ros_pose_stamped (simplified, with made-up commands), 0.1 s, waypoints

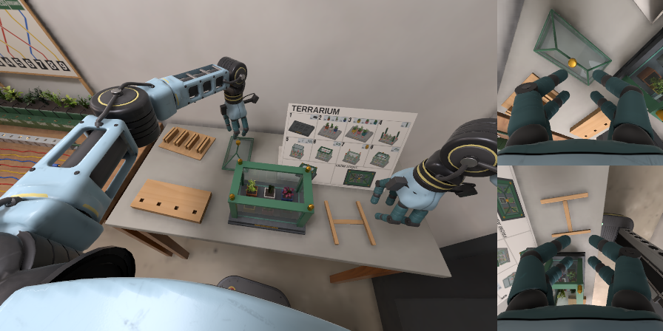R 385 -258 220, 1 0 -100, -99 -12 -1, 24, tips 19 -20 131, 19 20 131, -19 20 131, -19 -19 131. L 618 198 162, -1 -1 -100, -74 -67 1, 33, tips 18 25 131, 19 -25 131, -19 -24 131, -19 24 131. Base. Head 15 53. Camera 126 18 635, 58 15 -80, 26 -97 0
right_pose: {position: {x: 0.3846, y: -0.2584, z: 0.2202}, orientation: {x: -0.748, y: 0.664, z: -0.002, w: 0.002}}
right_gripper: {position: 0.0241}
right_thumb: {thumb_x: 0.0186, thumb_y: -0.0204, thumb_z: 0.1307}
right_index: {index_x: 0.0186, index_y: 0.0199, index_z: 0.1309}
right_middle: {middle_x: -0.0186, middle_y: 0.0201, middle_z: 0.1310}
right_ring: {ring_x: -0.0186, ring_y: -0.0194, ring_z: 0.1308}
left_pose: {position: {x: 0.6177, y: 0.1980, z: 0.1623}, orientation: {x: 0.915, y: -0.404, z: -0.003, w: 0.004}}
left_gripper: {position: 0.0334}
left_thumb: {thumb_x: 0.0185, thumb_y: 0.0248, thumb_z: 0.1309}
left_index: {index_x: 0.0186, index_y: -0.0248, index_z: 0.1307}
left_middle: {middle_x: -0.0186, middle_y: -0.0244, middle_z: 0.1309}
left_ring: {ring_x: -0.0186, ring_y: 0.0244, ring_z: 0.1308}
base: {forward: 0.0000, left: 0.0000, turn_left: 0.000}
head: {pan: 0.259, tilt: 0.925}

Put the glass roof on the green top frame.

right_pose: {position: {x: 0.3849, y: -0.2593, z: 0.2199}, orientation: {x: -0.748, y: 0.663, z: -0.002, w: 0.000}}
right_gripper: {position: 0.0240}
right_thumb: {thumb_x: 0.0186, thumb_y: -0.0208, thumb_z: 0.1306}
right_index: {index_x: 0.0186, index_y: 0.0209, index_z: 0.1309}
right_middle: {middle_x: -0.0186, middle_y: 0.0196, middle_z: 0.1310}
right_ring: {ring_x: -0.0186, ring_y: -0.0194, ring_z: 0.1305}
left_pose: {position: {x: 0.6286, y: 0.2188, z: 0.1354}, orientation: {x: 0.893, y: -0.451, z: -0.003, w: -0.002}}
left_gripper: {position: 0.0337}
left_thumb: {thumb_x: 0.0185, thumb_y: 0.0253, thumb_z: 0.1307}
left_index: {index_x: 0.0186, index_y: -0.0249, index_z: 0.1307}
left_middle: {middle_x: -0.0186, middle_y: -0.0237, middle_z: 0.1306}
left_ring: {ring_x: -0.0186, ring_y: 0.0237, ring_z: 0.1305}
base: {forward: -0.0002, left: 0.0000, turn_left: 0.000}
head: {pan: 0.250, tilt: 0.924}
